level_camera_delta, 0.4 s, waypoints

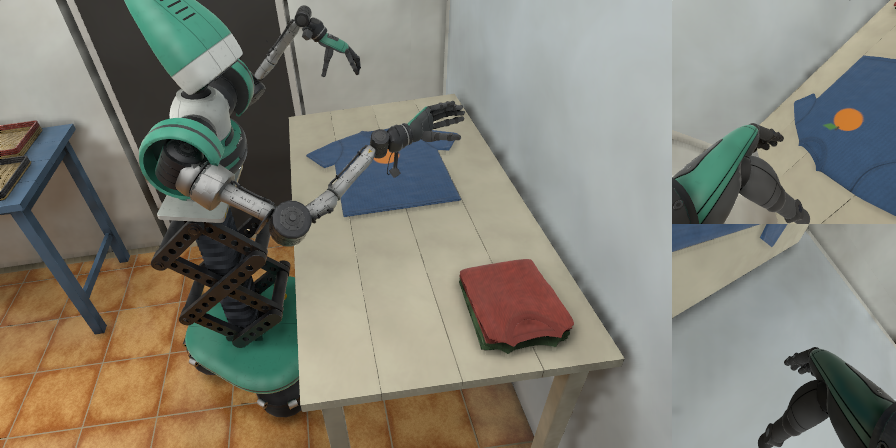R 258 681 1162, 96 -10 -25, 26 4 96, 96, tips 15 -12 123, 21 106 124, 4 106 125, -13 107 122, -28 104 102. L -59 700 1638, 0 100 0, -100 0 5, 96, tips 15 12 123, 21 -106 124, 4 -106 125, -13 -107 122, -28 -104 102. Base. Camera 1751, -7 65 76, 99 11 0

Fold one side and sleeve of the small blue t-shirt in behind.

R490620489575539575500t500500500r500500500 L500500500
